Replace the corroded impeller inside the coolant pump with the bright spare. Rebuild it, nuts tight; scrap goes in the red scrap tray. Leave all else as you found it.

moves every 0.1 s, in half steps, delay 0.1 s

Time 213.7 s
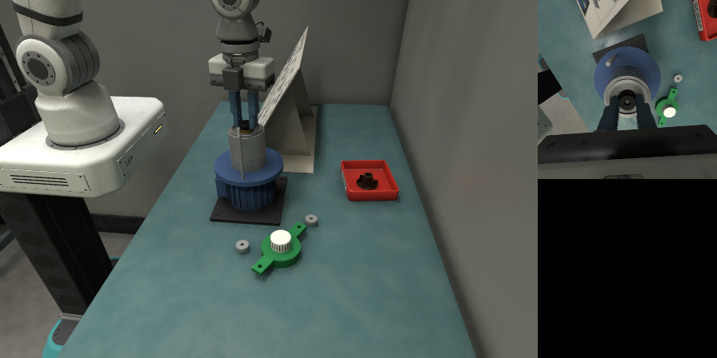C535 R486577406500600500582500443024e423451420

R500500500501618499500
R500500500501618499500
R500500500500610500510
R500500500500572500508
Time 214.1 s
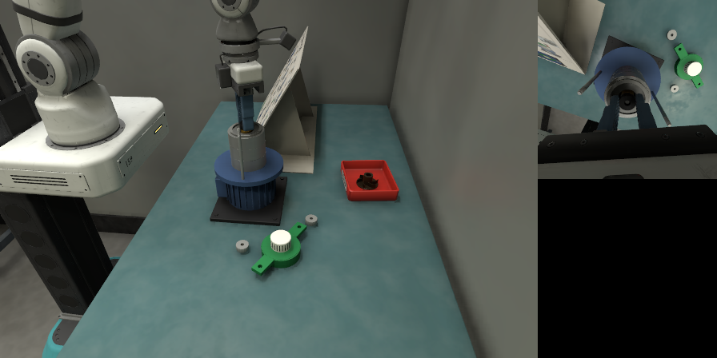C535 R486577406500600500515500401024e423451420

hold
hold
R500498500500500500500
hold
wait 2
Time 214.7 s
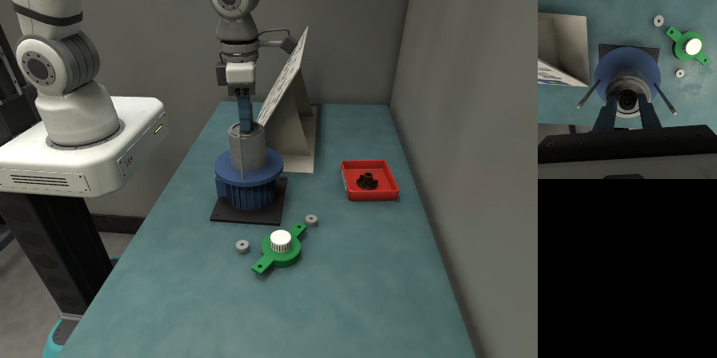C535 R486577406500600500502500400032e423450420

R500500500500454500500
R500500500500408500500
R499500499500384500500
R499500499500382500500
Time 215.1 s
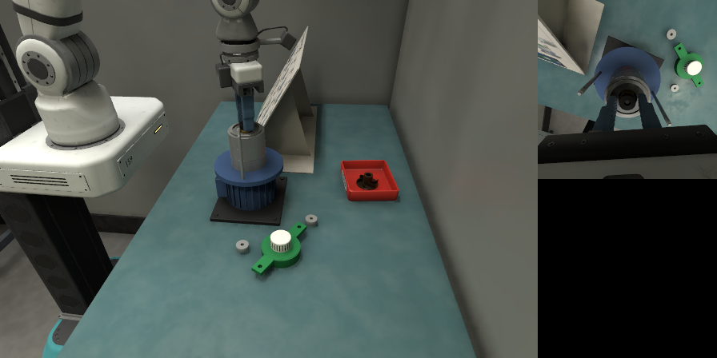C535 R486577406500600500551500414032e423450420

R500500500500382500500
R500500500500382500500
R500500500500382500500
R500500500500384500500
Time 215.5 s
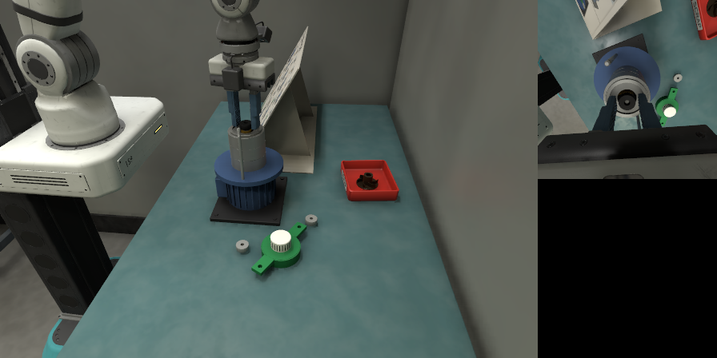C535 R486577406500600500598500480032e423451420

R500500500499384499500
R500500500499382499500
R500500500500382500500
R500500500499382501500
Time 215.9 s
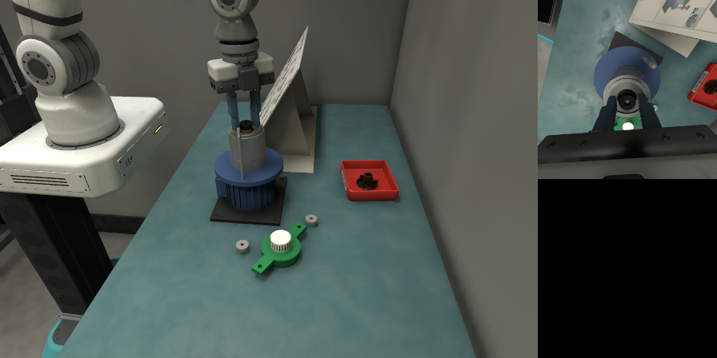C535 R486577406500600500581500559032e423450420

R500500500499382501500
R499498501500382500500
R500498500500384500500
R500500500500384500500
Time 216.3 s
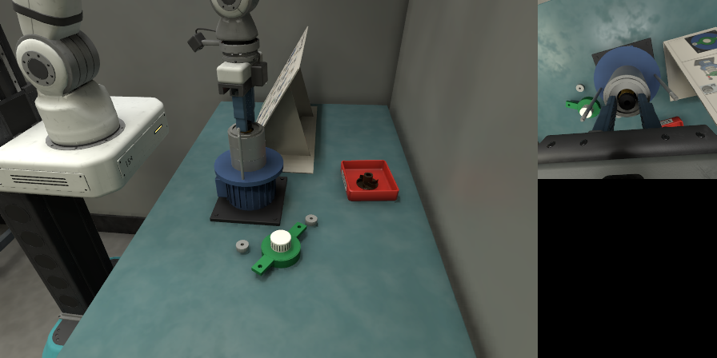C535 R485577406500600500511500599032e423450420

R500500500499382501500
R500500500500382500500
R500500500500382500500
R500500500500382500500
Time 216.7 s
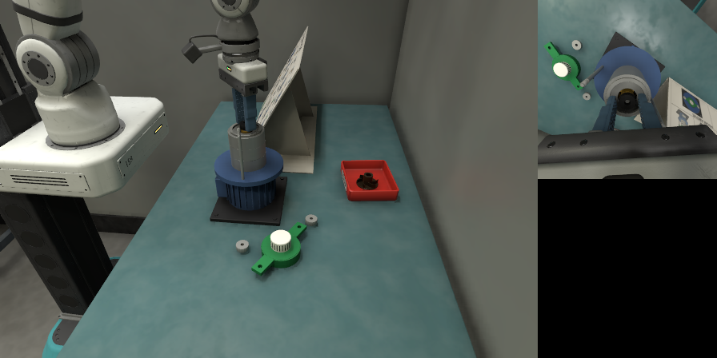C535 R486577406500600500434500575032e423451420

R500500500499382499500
R500500500499382499500
R499500499500384500500
R500498500499384501500
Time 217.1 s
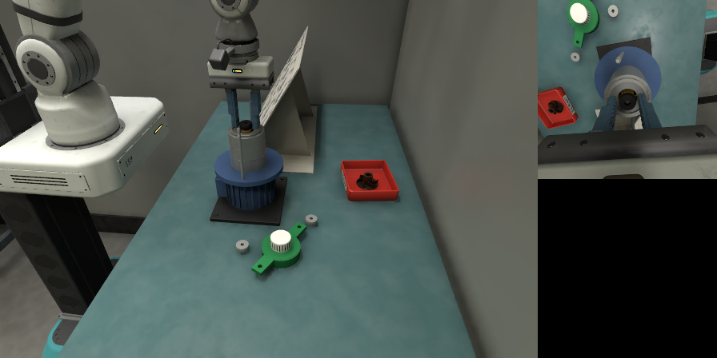C535 R486577406500600500400500502032e423450420

R500500500500382500500
R500500500500382500500
R499500499500382500500
R500498500500390500500
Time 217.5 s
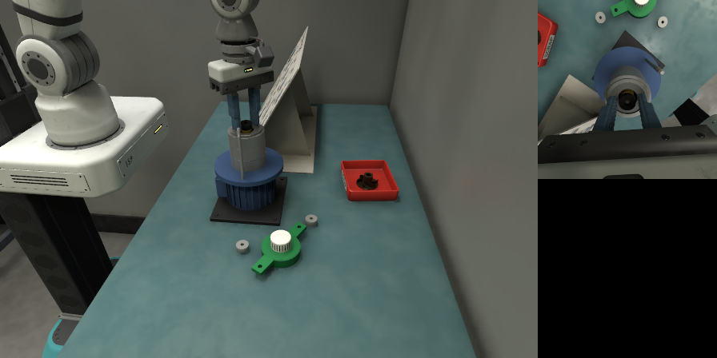C535 R486577406500600500432500427032e423451420

R500500500500428500500
R500500500
hold
R500498500500500500469
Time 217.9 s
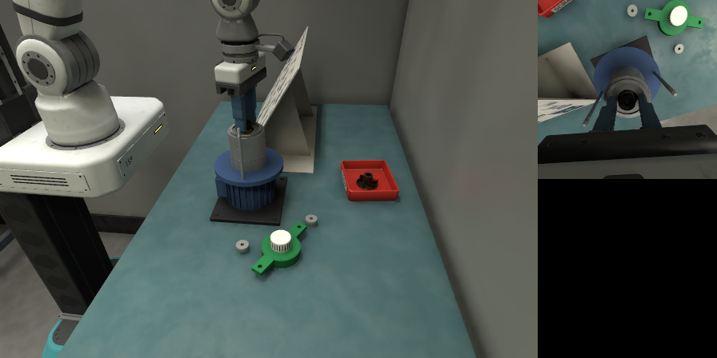C535 R486577406500600500458500409032e423451420

hold
R500500500
hold
hold
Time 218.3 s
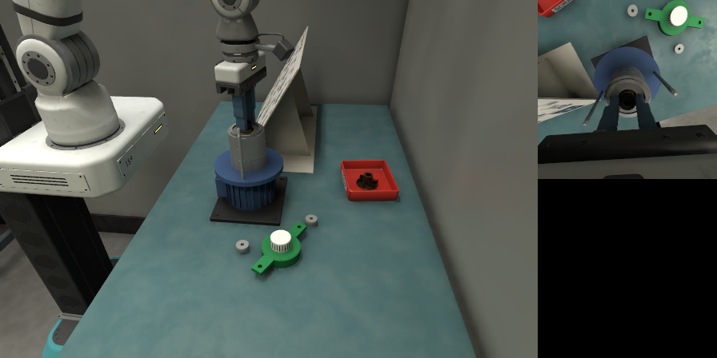C535 R486577406500600500458500409024e423450420

hold
R500500500500546500500
R500500500500594500500
R500500500500616500500
R500500500500616500500
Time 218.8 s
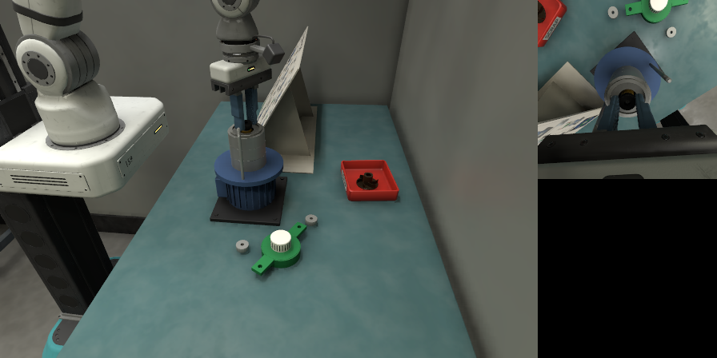C535 R486577406500600500419500442024e423451420

R500500500500618500500
R500500500500618500500
R500500500500618500500
R500500500500618500500
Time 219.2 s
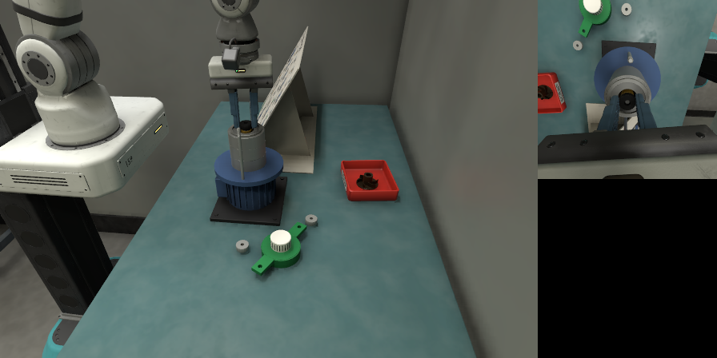C535 R485577406500600500402500521024e423450420

R500500500500618500500
R500500500500618500500
R500500500500618500500
R500500500500618500500
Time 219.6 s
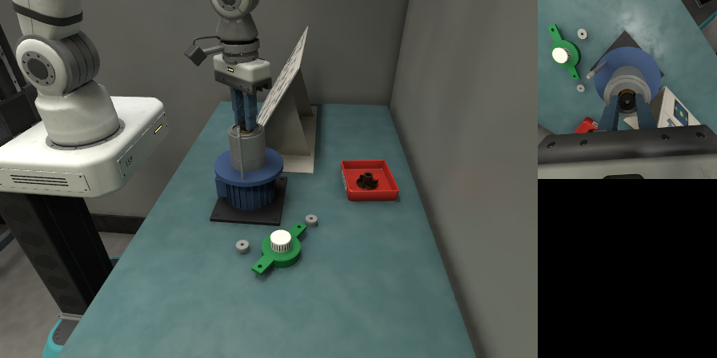C535 R485577406500600500450500587024e423450420

R500500500500616500500
R500500500500616500500
R500500500500618500500
R501500499500618500500
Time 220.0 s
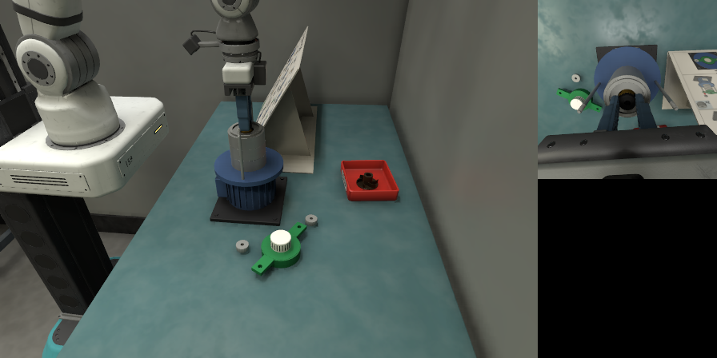C535 R485577406500600500530500595024e423451420

R501500499500618500500
R501500499500618500500
R501500499500618500500
R501500499499618499500
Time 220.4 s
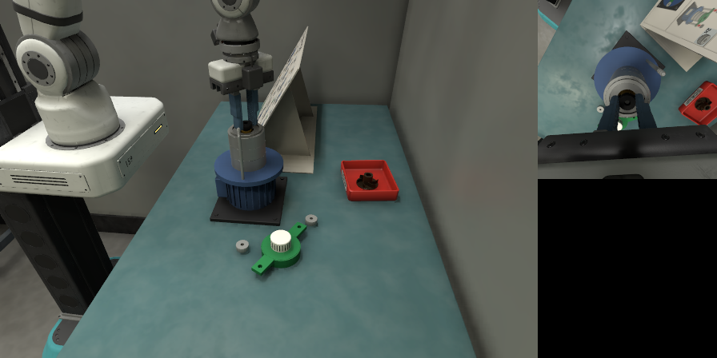C535 R485577406499600500591500542024e424451420

R501500499499618499500
R501500499500618500500
R501500499501618499500
R500500500501618499500
